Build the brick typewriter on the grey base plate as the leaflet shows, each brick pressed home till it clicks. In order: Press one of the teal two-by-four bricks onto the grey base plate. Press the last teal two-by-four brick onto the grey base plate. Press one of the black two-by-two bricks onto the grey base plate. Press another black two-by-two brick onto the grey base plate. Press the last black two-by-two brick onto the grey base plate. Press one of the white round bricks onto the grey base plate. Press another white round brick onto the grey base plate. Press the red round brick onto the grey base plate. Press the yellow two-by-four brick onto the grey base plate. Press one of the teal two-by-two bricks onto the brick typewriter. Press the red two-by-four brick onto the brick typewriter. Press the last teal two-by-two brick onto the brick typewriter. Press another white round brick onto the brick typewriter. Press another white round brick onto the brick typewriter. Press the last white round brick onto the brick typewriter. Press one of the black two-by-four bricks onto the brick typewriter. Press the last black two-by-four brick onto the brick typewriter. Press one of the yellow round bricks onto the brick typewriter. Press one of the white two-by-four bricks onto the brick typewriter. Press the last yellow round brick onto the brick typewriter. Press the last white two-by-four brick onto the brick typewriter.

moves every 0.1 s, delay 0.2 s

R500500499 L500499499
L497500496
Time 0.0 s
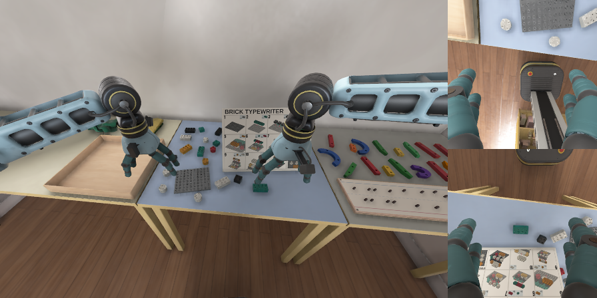C542 R539585316500600500400500497112t519434631i519566631m481566631r481434631e601518272 L447589325500600500600500503112t519566631i519434631m481434631r481566631e390546275

L492501492
L483503485
L474504479
L464506471
L455507465
L450509461
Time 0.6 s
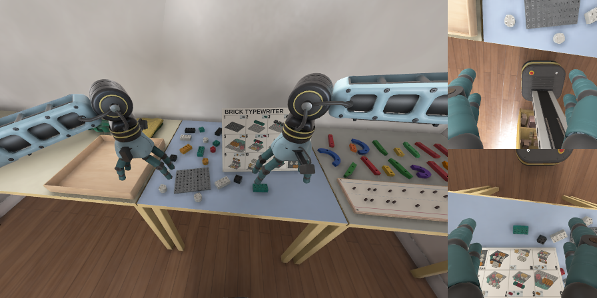C542 R539585316500600500400500497112t519434631i519566631m481566631r481434631e601518272 L441590320500600500600500503112t519566631i519434631m481434631r481566631e384548267

L447509458
L446510457
L446509457
R501499499 L446509457
L446509457
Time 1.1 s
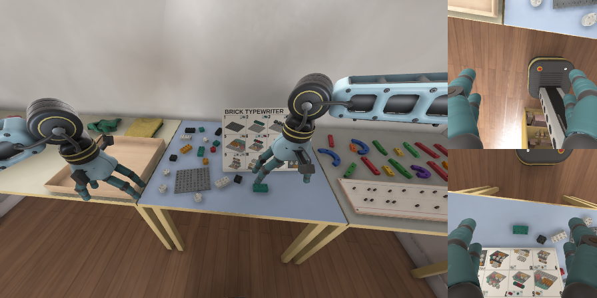C542 R539585316500600500400500497112t519434631i519566631m481566631r481434631e602518273 L421594305501600500600499503112t519566631i519434631m481434631r481566631e374552242

L446510457
L447510457e507511434
L450509460e510511441
L456507465e512511453
L465505472
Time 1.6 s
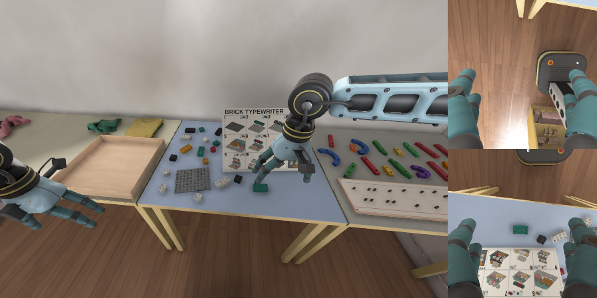C542 R539585316500600500400500497112t519434631i519566631m481566631r481434631e602518273 L397598287501600500600499503112t519566631i519434631m481434631r481566631e374556215

L475504479
L484503486
L492501492500500501500
hold
hold
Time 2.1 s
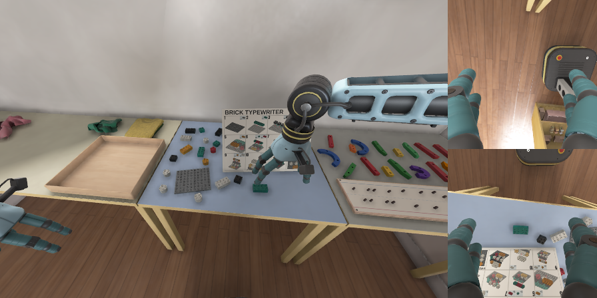C542 R539586316500600500400500497112t519434631i519566631m481566631r481434631e602519273 L387601279501600500600499503112t519566631i519434631m481434631r481566631e378560204

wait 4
L501499499
hold
hold
hold
R498501498500499501500 L501499499
R493503496498496504500
R485505493496492509500e499505502
R475508490493487515500e499506504
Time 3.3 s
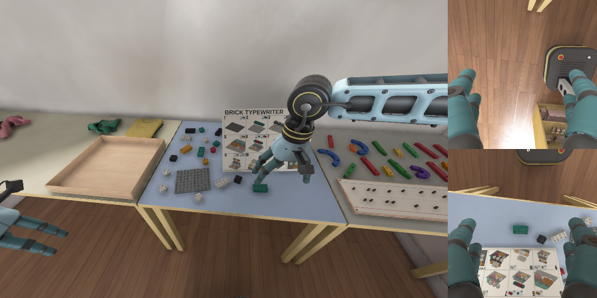C542 R538586316499600499400499496112t519434631i519566631m481566631r481434631e602519273 L386601278500600500600500503112t519566631i519434631m481434631r481566631e378559204

R466509487492483521500e499507505
R456507486492480528500e499509508
R448504486494479534500e500511509
R442500489497479540500e500513510
R438495495501482544500e500515511
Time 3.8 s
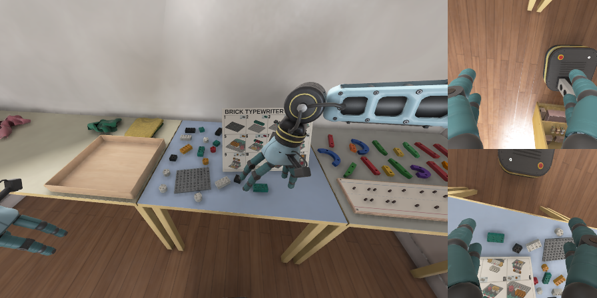C542 R526588311476596488406474478112t519434631i519566631m481566631r481434631e601521276 L386600278500600500600500503112t519566631i519434631m481434631r481566631e378559204

R438490504507487547500e500517512
R441487517513494548500e500519513
R449487532519502545500e500521513
R461493547524511539500e500523513
R477504561527520529500e500525512
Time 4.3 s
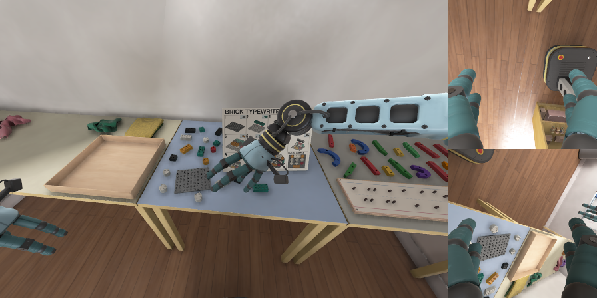C542 R499585312428567482444429457112t519434631i519566631m481566631r481434631e600527281 L386600278500600500600500503112t519566631i519434631m481434631r481566631e378559204

R493519571529529517500e499525512
R506533575525537502500
R512541568515543489500e489521516
R515543553502545481500e483518518
R520537544491548479500e479517519
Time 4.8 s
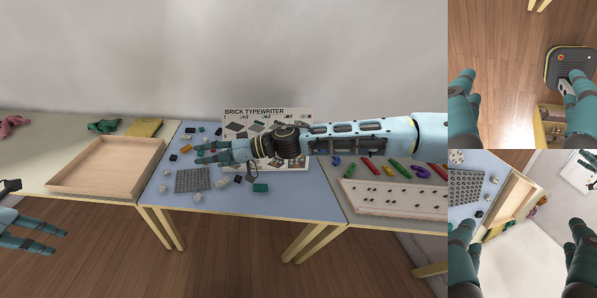C542 R491589339413541528450432447112t519434631i519566631m481566631r481434631e598536287 L386600278500600500600500503112t519566631i519434631m481434631r481566631e378559204

R530523544483553484500e480521518
R541509545479558491500e482526516
R550501539476560496500e484529514
R554501524474559499500e485530512
R554504507472555499500e486528510
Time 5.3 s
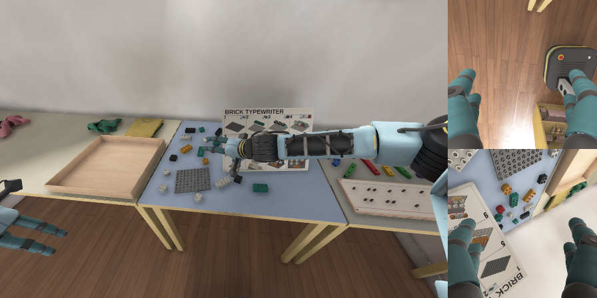C542 R503600361461564566418443506112t519434631i519566631m481566631r481434631e591545293 L386600278500600500600500503112t519566631i519434631m481434631r481566631e378560204

R550507491471550499500e487526508
R546508479470545498500e489525507 Le500498501
R541508471470540498500e491525504
R541511466467539503500e497524501
R541517465467538510500e508527495
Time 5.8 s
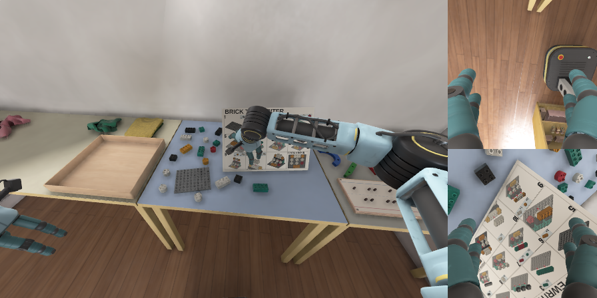C542 R524603361505588547448462577112t519434631i519566631m481566631r481434631e587555296 L386600278500600500600500503112t519566631i519434631m481434631r481566631e378559203

R538519469471536514500e517523490
R532516476478531515500
R523511484485523511500
R513506491492514507500
hold
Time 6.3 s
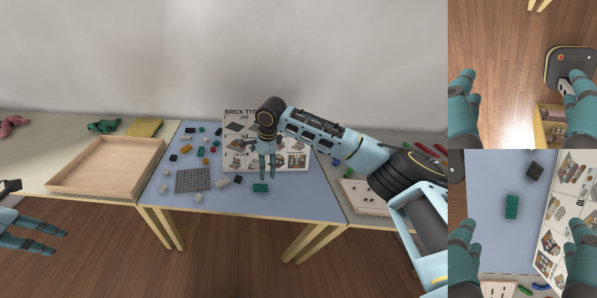C542 R538609348504600505495495600112t519434631i519566631m481566631r481434631e592564293 L386600278500600500600500503112t519566631i519434631m481434631r481566631e378560203

hold
hold
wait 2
R501499498
R502499498
R502499498
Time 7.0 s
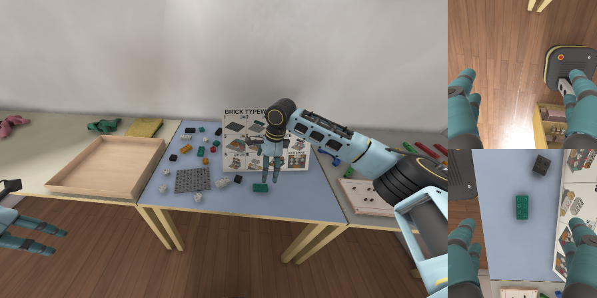C542 R540610347500600500504500600112t519434631i519566631m481566631r481434631e593564292 L386600278500600500600500503112t519566631i519434631m481434631r481566631e378560204

hold
hold
R501507499t500506500i500494500m500494500r500506500
R501516499t500512500i500488500m500488500r500512500
R501528499t500512500
R501537499t500511500i500489500m500489500r500511500
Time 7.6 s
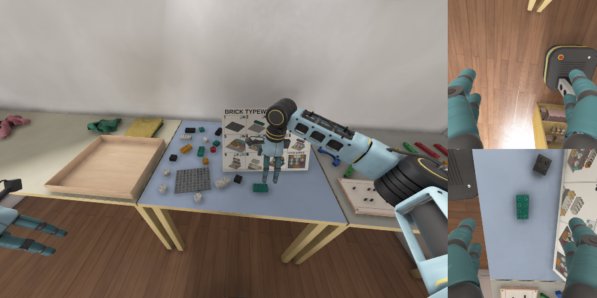C542 R541611347500600500504500600110t519437631i519563631m481563631r481437631e594565292 L386600278500600500600500503112t519566631i519434631m481434631r481566631e378560204

R501546499t500511500i500489500m500489500r500511500
R501551499t500511500i500489500m500489500r500511500
R501549499t500511500i500489500m500489500r500511500
R501543499t500511500i500489500m500489500r500511500
R501533498t500511500i500489500m500489500r500511500
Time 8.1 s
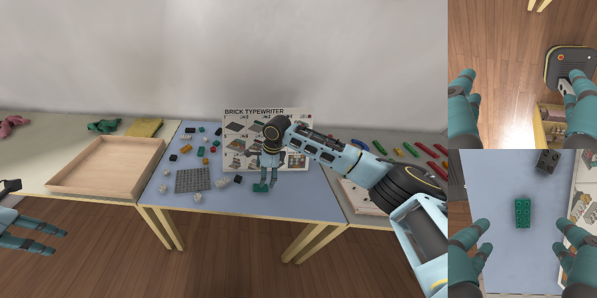C542 R541628347500600500504500600075t519455631i519547632m481547631r481453631e593572290 L386600278500600500600500503112t519566631i519434631m481434631r481566631e378560204

R501523498t500504500i500489500m500489500r500511500
R500513499t500505500i500495500m500495500r500505500
Rt500503500i500495500m500495500r500505500
Rt500505499i500495499m500495499r500505499
Rt500511497i500484496m500484496r500516496
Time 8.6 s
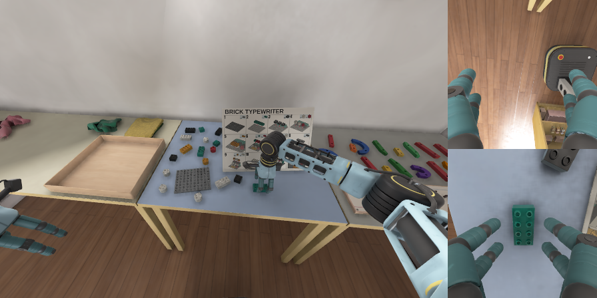C542 R541640346500600500504500600051t519467631i519534632m481534632r481466632e592576290 L386600278500600500600500503112t519566631i519434631m481434631r481566631e378560204

Rt500501500i500499500m500499500r500501500
hold
R501502499
R501508500
R501512501t500503499i500495499m500495499r500505499
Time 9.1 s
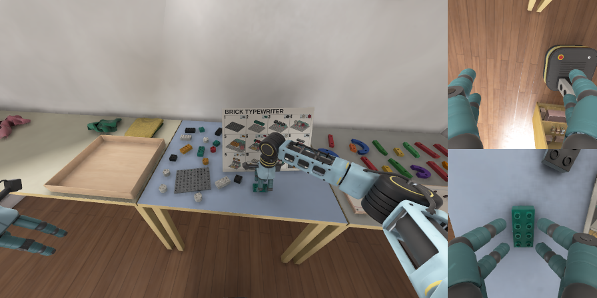C542 R541640346500600500504500600042t519470631i519529631m481529631r481471631e592576290 L386600278500600500600500503112t519566631i519434631m481434631r481566631e378560204

R501513501t500510497i500484496m500484496r500516496
R501510500t500505499i500493499m500493499r500507499
R501506499t500512497i500482495m500482495r500518495
Rt500497502i500506502m500506502r500494502
Rt500497502i500503502m500503502r500497502
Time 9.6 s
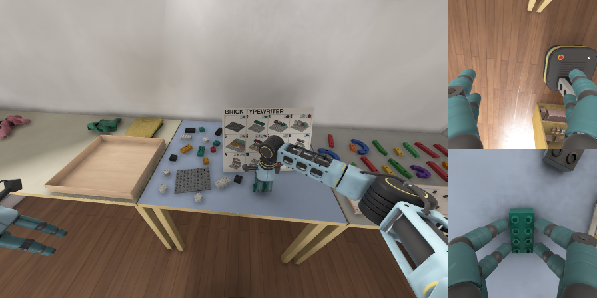C542 R541644347500600500504500600028t519477629i519521629m481521629r481478630e591578290 L386600278500600500600500503112t519566631i519434631m481434631r481566631e378560204

R501503499t500502500i500495499m500495499r500505499
Rt500505499i500491498m500491498r500509498e500497501
Rt500507498i500489497m500489497r500511497
Rt500506498i500490497m500489497r500511497
Rt500507498i500489497m500488497r500513497
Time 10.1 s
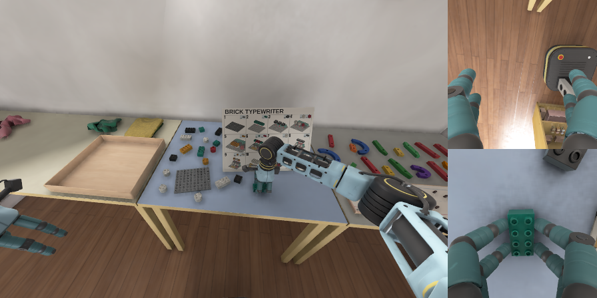C542 R541645347500600500504500600028t519477630i519521630m481521630r481478630e591577290 L386600278500600500600500503112t519566631i519434631m481434631r481566631e378560203

R501500499t500508498i500488496m500487496r500514496
Rt500508498i500486496m500486496r500515496
Rt500509498i500485495m500484495r500516495
Rt500510497i500484494m500483494r500517494
Rt500511497i500483494m500482494r500519494
R501496499t500512497i500481493m500480493r500520493
R501490499t500512496i500480492m500479492r500521492
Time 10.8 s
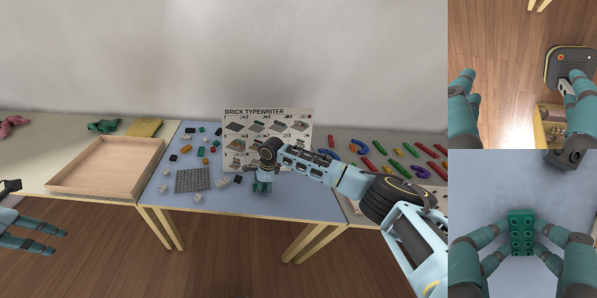C542 R541645347500600500504500600026t519478630i519520630m481521630r481479631e591577290 L386600278500600500600500503112t519566631i519434631m481434631r481566631e378560204

R501480499t500513496i500479492m500478491r500522491
R500470499500501500500t500514495i500478491m500477490r500523490
R500468495i500476490m500476490r500525490
R500474488499502500500t500515495i500475490m500474489r500526489
R500485479499502500500t500516494i500474488m500473488r500527488
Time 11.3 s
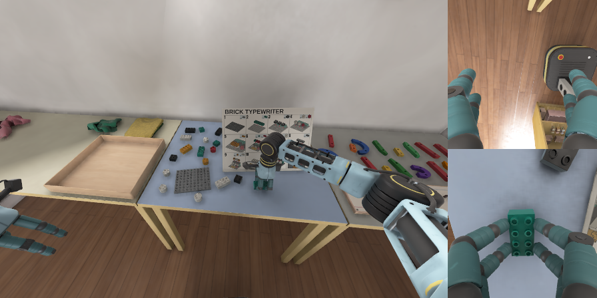C542 R541636346500600500504500600026t519478630i519520630m481521630r481479630e592575290 L386600278500600500600500503112t519566631i519434631m481434631r481566631e378560204

R499495470500503500500
R499501467t500517494i500472487m500471487r500529487
R499503470500502500500t500518493i500471486m500470486r500530486
R500502479t500519493i500470485m500469485r500531485
R500501488t500520492i500469484m500468484r500532484
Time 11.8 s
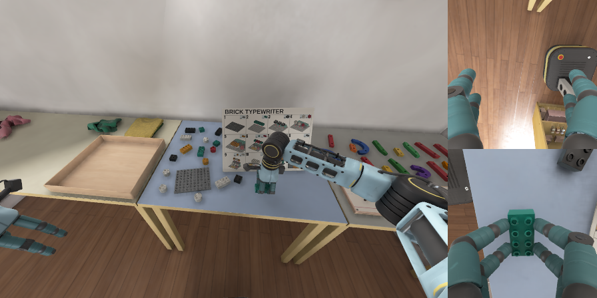C542 R540634335500600501508499600025t519478630i519520630m481521630r481479630e598574286 L386600278500600500600500503112t519566631i519434631m481434631r481566631e378560204

Ri500468483m500467483r500533483
R500500498t500521491i500467482m500466482r500534482
Rt500522491i500466482m500465481r500535481
Ri500465481m500464480r500536480
Rt500523490i500464480m500463479r500537479 L501499499
R501496499t500524490i500463479m500462478r500538478e500494501 L501496499e500493500
R501490499t500525489i500462478m500461477r500539477e500488501 L501489499e500487500
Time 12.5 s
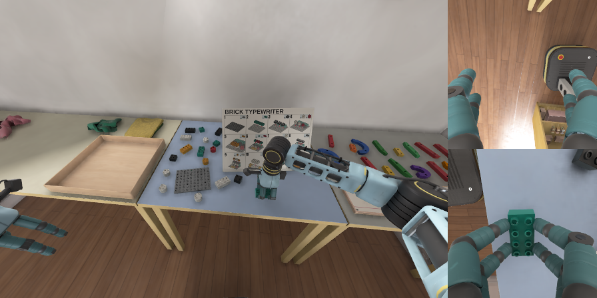C542 R540634333500600500508500600025t519479630i519520630m481520630r481479630e599575285 L386600278500600500600500503112t519566631i519434631m481434631r481566631e378560204

R501481499i500461477m500461476r500540476e500480501 L501481499e500479500
R501474499t500526488i500460476m500460475r500540475e500475500 L501473499e499476501
R501467499i500460475m500459474r500541474e500471500 L501467499e499472502
R500466499t500527487i500459474m500458473r500542473e500469500 L501466499e499470502
R500467499t500528487i500458473m500457472r500543472e500469500 L501467499e499469501
